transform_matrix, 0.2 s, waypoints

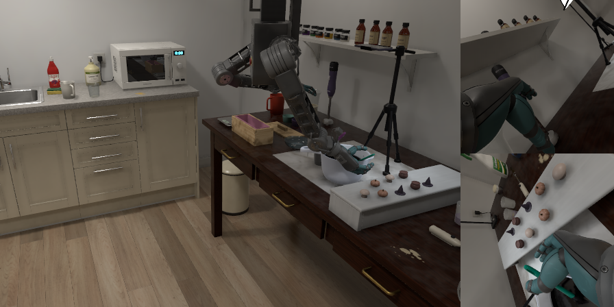R 353 -471 991, 87 49 -4, 27 -56 -78, 50, tips 15 13 125, 21 79 126, 4 78 125, -12 79 122. L 255 367 1000, 64 -6 -77, -75 18 -64, 96, tips 15 12 123, 21 -106 124, 4 -106 125, -13 -107 122. Base. Camera -164 -1881 1576, -1 93 -38, 100 1 1
right matrix: 0.405 0.271 0.873 0.353 -0.672 -0.560 0.485 -0.471 0.621 -0.783 -0.044 0.991; gripper: 0.050; thumb: 0.015 0.013 0.125; index: 0.021 0.079 0.126; middle: 0.004 0.078 0.125; ring: -0.012 0.079 0.122
left matrix: -0.176 -0.748 0.639 0.255 -0.982 0.177 -0.063 0.367 -0.066 -0.639 -0.766 1.000; gripper: 0.096; thumb: 0.015 0.012 0.123; index: 0.021 -0.106 0.124; middle: 0.004 -0.106 0.125; ring: -0.013 -0.107 0.122
base: 0.000 0.000 0.000

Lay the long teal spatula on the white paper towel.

right matrix: 0.398 0.267 0.878 0.365 -0.670 -0.569 0.477 -0.464 0.627 -0.778 -0.047 0.989; gripper: 0.042; thumb: 0.015 0.017 0.125; index: 0.021 0.074 0.126; middle: 0.004 0.073 0.125; ring: -0.012 0.074 0.122
left matrix: -0.176 -0.748 0.640 0.255 -0.982 0.177 -0.064 0.367 -0.066 -0.639 -0.766 1.000
